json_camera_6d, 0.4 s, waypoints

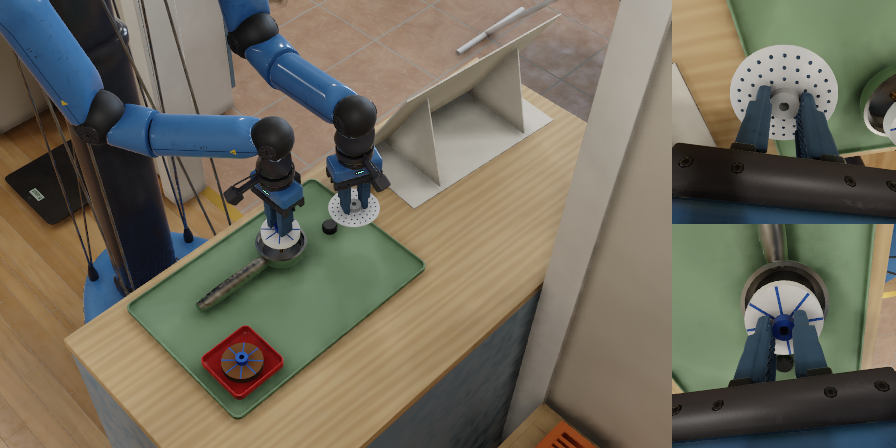R -106 0 1701, 1 65 76, -69 -54 47, 21. L 35 -41 1738, 1 65 76, -93 28 -23, 26. Base. Camera 1379, -1 -65 -76
{"right": {"position": [-0.106, 0.000, 1.701], "rotation": [-0.719, 0.530, -0.450, -0.695, -0.542, 0.473], "gripper": 0.021}, "left": {"position": [0.035, -0.041, 1.738], "rotation": [0.360, 0.704, -0.612, -0.933, 0.277, -0.231], "gripper": 0.026}, "base": [0.000, 0.000, 0.000]}

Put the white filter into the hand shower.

{"right": {"position": [-0.106, 0.004, 1.705], "rotation": [-0.719, 0.530, -0.449, -0.695, -0.541, 0.474], "gripper": 0.000}, "left": {"position": [0.035, -0.041, 1.738], "rotation": [0.360, 0.704, -0.612, -0.933, 0.277, -0.231], "gripper": 0.000}, "base": [0.000, 0.000, 0.000]}
